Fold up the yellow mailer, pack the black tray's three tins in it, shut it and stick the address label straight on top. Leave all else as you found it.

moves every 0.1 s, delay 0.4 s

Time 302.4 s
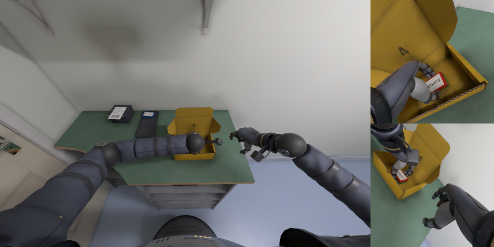C547 R558623329492598516455482587039t515509624i515584625m507543574r490540566l479539560e626593242 L509645340500600500504500400044t516482625i524423626m506423625r490457556l478459551e430596301 E498547

Lt499503500r500502506l501502506
Lr500501504l501501503
hold
Lr500500502l500500502
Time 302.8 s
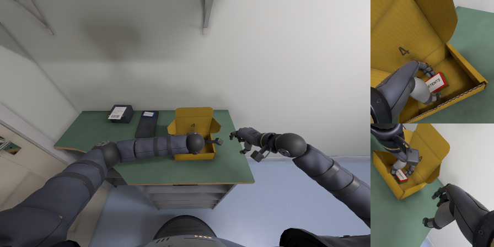C547 R558623329492598516455482587039t515509624i515584625m507543574r490540566l479539560e626593242 L509645340500600500505500400052t516486625i524419626m507419625r490457557l478459551e430596301 E498547

Lr500500502
Lr500500502
Lr500500502l501500502
L500497500
L500479497
L499460493r500501501
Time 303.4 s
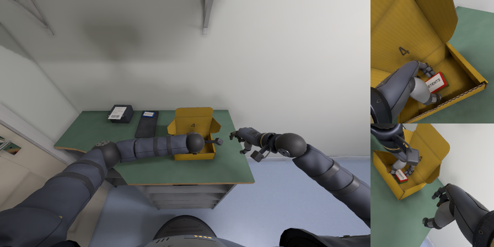C547 R558623329492598516455482587039t515509624i515584625m507543574r490540566l479539560e626593242 L509645340500600500505500400056t515489625i524418626m507418625r490459564l478461558e430596301 E498547

L490458486e488484507
L478467479
L466481475500501500500
L457493475
